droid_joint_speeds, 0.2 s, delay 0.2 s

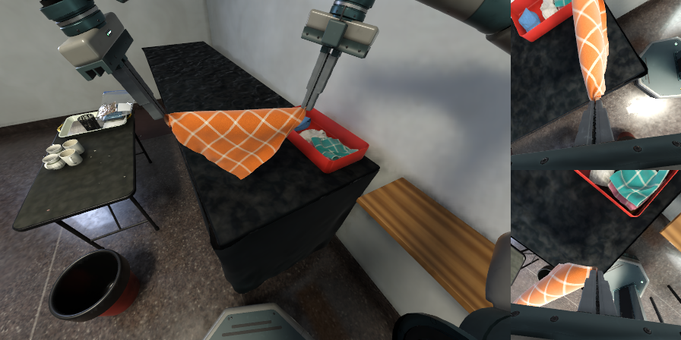R joints 115 42 -87 99 -58 96 -78, 548 -180 311, -6 24 -97, -64 -75 -14, 2. L joints 132 45 -107 110 121 -77 -28, 546 178 311, 15 -24 -96, -99 -3 -14, 2. Torso joints 546. Base. Head -6 46. Camera 135 -8 522, 69 -7 -72, -10 -100 0

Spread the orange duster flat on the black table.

[0.06, 0.25, 0.07, 0.45, 0.10, 0.01, 0.23, 1.00, 0.07, 0.00, 0.09, 0.32, 0.07, 0.05, 0.28, 0.96, 0.000, 0.000, 0.000, 0.00, 0.00, 0.00]
